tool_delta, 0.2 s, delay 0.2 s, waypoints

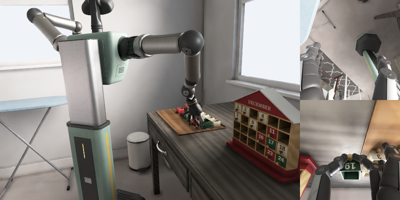R 271 455 1143, 32 94 10, -36 2 93, 7, tips 0 -13 145, 23 79 145, 0 11 146, -23 77 145. L -558 106 1669, 0 100 0, 91 0 -40, 126, tips 0 76 145, 23 -74 147, 0 -74 147, -23 -74 147. Base. Camera 1303, -1 24 97, 100 5 0

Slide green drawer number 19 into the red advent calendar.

R518399501500500500493t500510496i500500500m500485494r500500500 L500500500 B500500500
